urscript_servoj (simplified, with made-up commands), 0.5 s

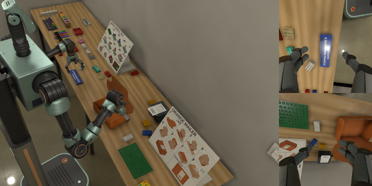R joints -3 21 127 25 -102 -76, 438 -272 974, 31 9 -95, -3 100 8, 70, tips 0 -44 145, 12 43 146, -12 43 147. L joints 8 29 94 31 -96 -8, 475 391 886, 9 -3 -100, -98 18 -9, 91, tips 0 55 146, 12 -53 147, -12 -53 147. Torso joints 806. Base. Camera -194 -1079 2158, 49 53 -69, 77 -63 6
right: servoj([-0.0477, 0.3621, 2.2152, 0.4354, -1.7884, -1.3301])
right: rq_move(114)
right: set_thumb([0.000, -0.044, 0.145])
right: set_index([0.012, 0.043, 0.146])
right: set_middle([-0.012, 0.043, 0.147])
left: servoj([0.1410, 0.5071, 1.6397, 0.5372, -1.6841, -0.1461])
left: rq_move(72)
left: set_thumb([0.000, 0.055, 0.146])
left: set_index([0.012, -0.053, 0.147])
left: set_middle([-0.012, -0.053, 0.147])
set_torso([0.806])
set_base([0.000, 0.000, 0.0000])

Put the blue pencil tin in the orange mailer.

right: servoj([-0.0494, 0.3638, 2.2176, 0.4366, -1.7882, -1.3284])
left: servoj([0.2612, 0.4990, 1.3600, 0.4871, -1.6395, -0.2780])
left: rq_move(70)
set_base([0.000, 0.000, 0.0001])
